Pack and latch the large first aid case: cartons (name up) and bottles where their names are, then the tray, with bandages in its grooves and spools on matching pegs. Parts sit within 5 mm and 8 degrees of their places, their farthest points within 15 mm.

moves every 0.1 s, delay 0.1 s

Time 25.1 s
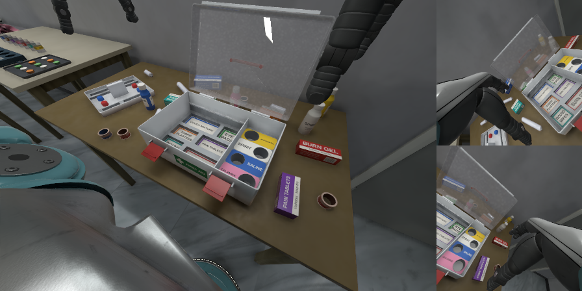C550 R525513286500600500562500578096t515488623i521606624m504606625e571480229 L444513338500600500438500422096t515512623i521394624m504394625e382514296

hold
L500501501
L502503503499500498500
L505507507499501496500
L509512512498501493500
L516517516497502492500
L525519519496504491500e510528527
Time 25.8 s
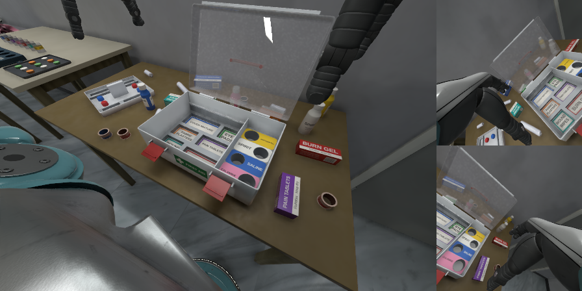C550 R525513286500600500562500578096t515488623i521606624m504606625e571480229 L446515340504600499437502422096t515512623i521394624m504394625e382519300

L536520519497506490500e518529535
L547518516498508490500
Re500500500 L558515511499509492500e532522539
L567511504500511494500e539516540
L574504496503513495500e546505538
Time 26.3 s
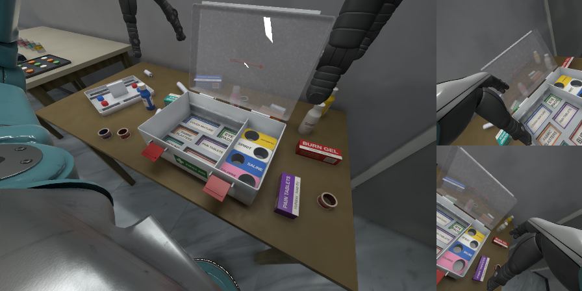C550 R525512286500600500562500578096t515488623i521606624m504606625e571480229 L468526349522597491429509430096t515512623i521394624m504394625e393533317

L576501488505513497500e548497533
L573498481507513499500e548489527
L567496475509512501500e547483521
L559495473510511501500e544480515
L550496474510510502500e538480510
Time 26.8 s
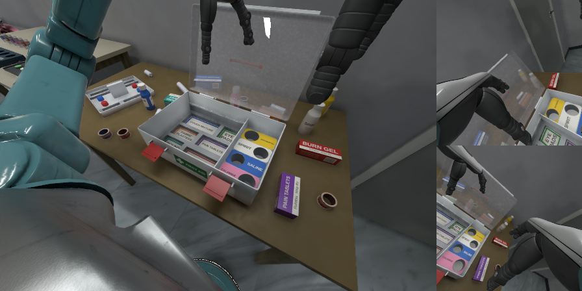C550 R525513286500600500562500578096t515488623i521606624m504606625e571480229 L507526342523597495415517450096t515512623i521394624m504394625e419530334

L539497476509508502500e530480505
L528498481507505501500e521484502
L518498487505503500500e514488500
L508500494503502500500
L502500499501501500500
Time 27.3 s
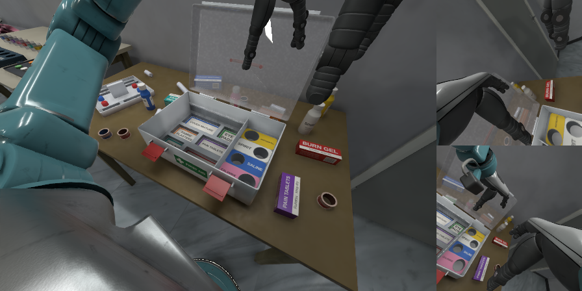C550 R525513286500600500562500578096t515488623i521606624m504606625e571480229 L525525332520598506409520463096t515512623i521394624m504394625e434520337

hold
hold
hold
R505505503501498500500t500505501i500495501m500494500 L500499499t500495501i500505501m500506500
R511512507502496499500t500511501i500489501m500489500 Lt500489501i500511501m500511500
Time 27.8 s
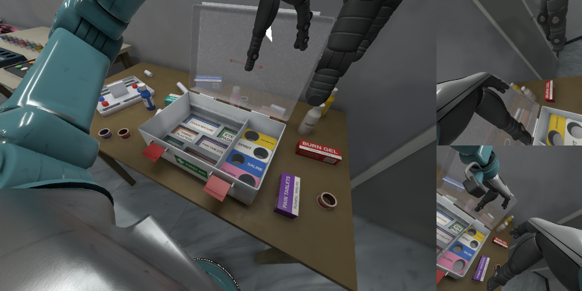C550 R526513286500600500562500578096t515488623i521606624m504606625e571480229 L527525331519598508409521464096t515512623i521394624m504394625e435520337

R518519511503493498500t500511501i500487501m500488500 Lt500489501i500513501m500512500
R524522515505489498500t500512500i500489500m500488500 Lt500488500i500511500m500512500
R528523519506486498500t500504500i500499500m500499500 Lt500488500i500511500m500512500
R529522522507485498500t500515500i500492500m500495500 L500500500t500488500i500511500m500512500
R526518526507484498500t500503500i500497500 Lt500495500i500502500m500501500
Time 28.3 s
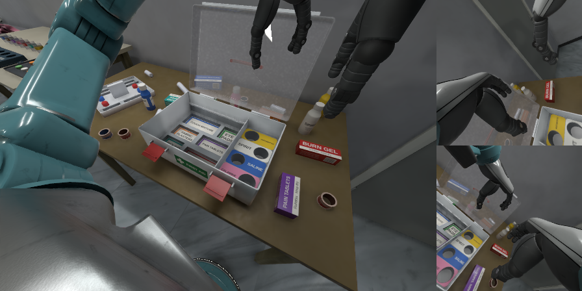C550 R536522293502600507549493587073t515503624i521590626m504591625e583488229 L527525331519598508409521464068t515495624i521412626m504412625e435520337

R522514530508484498500t500511500i500493500m500495500 Lt501485499i500508499m500504499
R514511535508484499500t500497500i500501500m500498500 Lt500498500i500502500m500503500
R505510538508485499500t500496500e507520509 Lt500492499i500507499m500506499
R495509539507486499500e500517514 Lt499504500i500499500m500501500
R488508538507487500500e497517517
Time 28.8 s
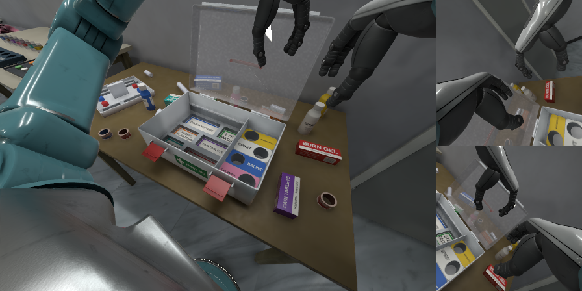C550 R545530311501598521522479595063t515509625i521586626m504587625e594501229 L526525331519598508409521464048t516483624i521421625m504420625e435520337

R487507531506489501500e495514516 Lm500499501
R489507521504493501500e495508512
R493505511502497500500e496505507
Re498501503
Li501498500
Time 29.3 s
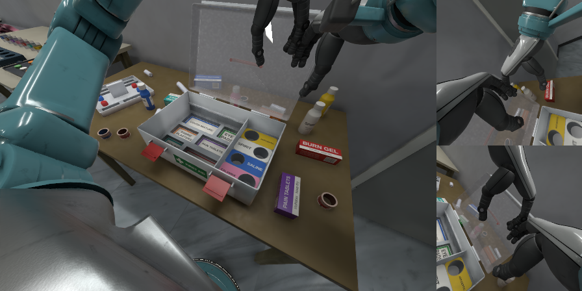C550 R540533325497596529506472596065t515506625i521587626m504587625e592507236 L526524331519598508409521464051t515486624i520422625m504419625e435520336

Li501497500
R499500500 L501499499
R498496499i501501499e499502502 L500496498i502496500e502499500
R498490499e498504503 L500490498e504497499
R498484499e497501503 L500484498i502496501e505493498
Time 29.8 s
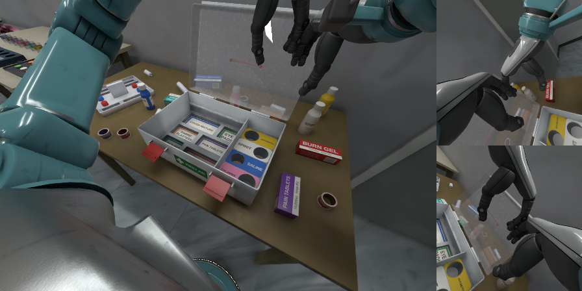C550 R540533325497596529506471595065t515506625i521586625m504587625e592508237 L526524331519598508409521464051t515487624i520421625m504419626e435521337

R497479498e495497502 L500479497e506489497
R498477499500500499500i501502500e493494502 L500477498500500500500i502496500e507487496
R498474500e492489500 L501474499e506483495
R498478499i502502500e493488499 L501478498501501500500e503484495
R498483499e493490499 L501483499e502486495
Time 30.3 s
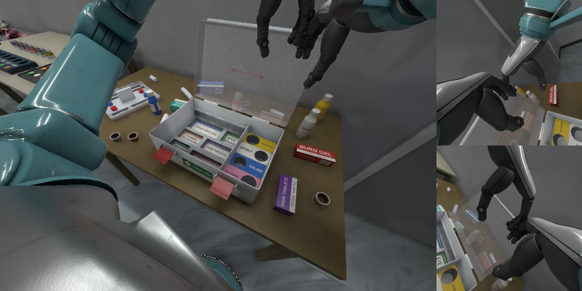C550 R543530328497595530506470595066t515506625i521587625m504587625e592515241 L529522334520598508409521463052t515487624i521420625m504419626e441523339

R499481500e492488499 L502481500i501497500e503485495
R498478500e492485498 L501478499e503482494
R498480499i501500501e492484498 L501480498e501482494
R498481500e492485498 L502481499e501482494
R498478500e491484499 L502478500e503481494
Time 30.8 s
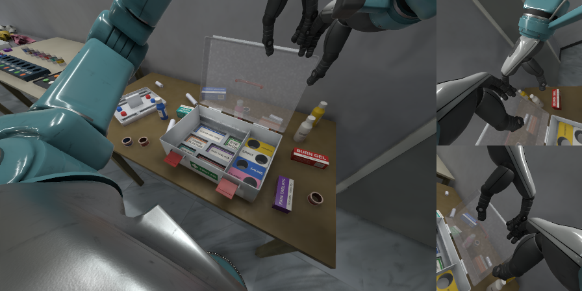C550 R547531333497595530506470595066t515506625i522588625m504587625e593519245 L532522339520598508409522464052t515487624i521420625m504419626e445526340

R498479500e492484498 L501479500e503482494
R498479500e492484498 L501479500e503482494
R498479500i500500499e492484498 L502479500e502481494
R499479500e492484499 L502479500i501496500e503481494
R499481500499499500500e492485499 L502480500e503483495
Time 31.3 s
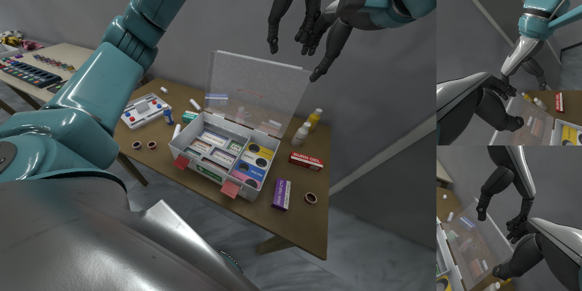C550 R551532338497595530507470595066t515506625i521587625m504587625e593524248 L536523344520598508409521464052t515487624i521420625m504419626e450529342

R499482500e492486499 L502482500e503483495
R498480501e491485500 L502480500e504482495
R498482500e491487501 L502482500e504485495
R499485500i501500501e491489500 L502484500499500500500e504486495
R499488501e492491500 L502488500e502488496
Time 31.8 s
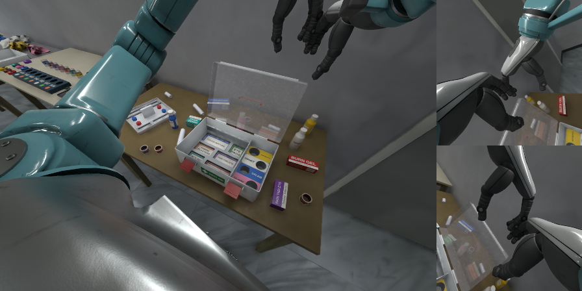C550 R554533342497595530506471595066t515506625i521588625m504587625e592528251 L540524348520598508409521464052t515487624i521420625m504419626e454531343

R498493501499500500500e493498502 L502493500e503494497
Re495504504 Le505501498
R499501500 L502501501i500496500
hold
hold
